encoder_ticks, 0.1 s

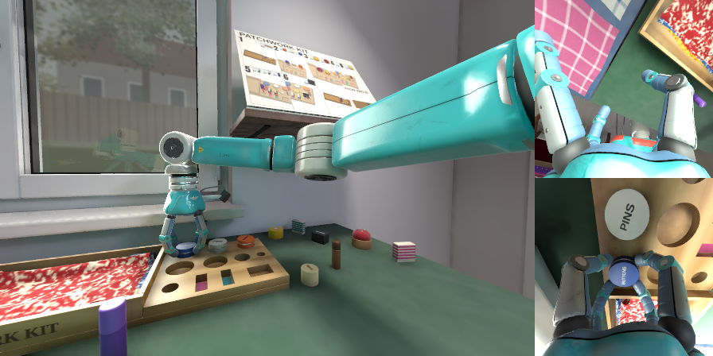R joints 82 31 -62 65 -102 95 108, 577 -137 822, 1 -2 -100, -51 86 -2, 45, tips 0 -29 123, 29 0 123, 0 29 123, -29 0 123. L joints 88 67 -58 108 -77 102 35, 441 251 968, 0 1 -100, 88 -47 0, 67, tips 0 40 124, 96 0 109, 0 -40 123, -96 0 109. Torso joints 328. Base. Head -36 2. Camera 152 -53 987, 81 -59 -4, -59 -81 0
2979,2397,1344,2791,892,3124,3280,45,0,-29,123,29,0,123,0,29,123,-29,0,123,3052,2807,1384,3277,1172,3208,2444,67,0,40,124,96,0,109,0,-40,123,-96,0,109,328,0,0,2048,1639,2071

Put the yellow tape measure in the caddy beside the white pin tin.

2980,2397,1344,2791,892,3124,3279,52,0,-33,123,33,0,123,0,33,123,-33,0,123,3052,2807,1384,3277,1172,3208,2444,66,0,40,124,96,0,109,0,-40,123,-96,0,108,328,0,0,2048,1639,2071
